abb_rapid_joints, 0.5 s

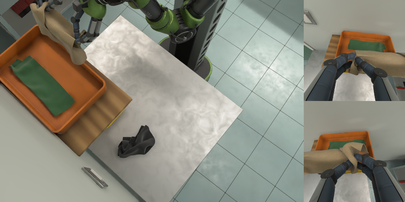R joints 11 19 141 52 -112 104, 546 -211 1395, 71 0 -70, 0 -100 0, 0, tips 0 -8 146, 12 8 147, -12 7 148. L joints -31 24 131 16 -98 114, 556 -43 1396, 72 0 -70, 0 -100 0, 0, tips 0 9 147, 12 -7 148, -12 -8 147. Torso joints 842. Base. Camera 729 413 2141, -21 -19 -96, -66 75 0
T_ROB_R: MoveAbsJ [11.0,19.2,141.3,52.0,-111.7,104.0], vmax, fine, tool0;
T_ROB_R: g_MoveTo 0.0;
T_ROB_R: Set_thumb [0.0,-8.2,146.0];
T_ROB_R: Set_index [11.5,7.5,146.8];
T_ROB_R: Set_middle [-11.5,7.1,147.6];
T_ROB_L: MoveAbsJ [-31.4,24.2,130.9,15.6,-98.3,114.3], vmax, fine, tool0;
T_ROB_L: g_MoveTo 0.0;
T_ROB_L: Set_thumb [0.0,8.8,147.2];
T_ROB_L: Set_index [11.5,-6.5,147.8];
T_ROB_L: Set_middle [-11.5,-8.5,147.1];
Set_torso [842.3];
Set_base [0.0,0.0,0.0];

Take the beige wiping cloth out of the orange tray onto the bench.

T_ROB_R: MoveAbsJ [7.5,11.0,143.2,49.1,-114.1,106.8], vmax, fine, tool0;
T_ROB_R: Set_thumb [0.0,19.1,129.4];
T_ROB_R: Set_index [11.5,-13.3,136.4];
T_ROB_R: Set_middle [-11.5,-15.1,135.6];
T_ROB_L: MoveAbsJ [-30.7,16.2,136.0,19.1,-101.5,119.8], vmax, fine, tool0;
T_ROB_L: Set_thumb [0.0,-21.2,128.7];
T_ROB_L: Set_index [11.5,16.2,135.2];
T_ROB_L: Set_middle [-11.5,12.7,136.0];
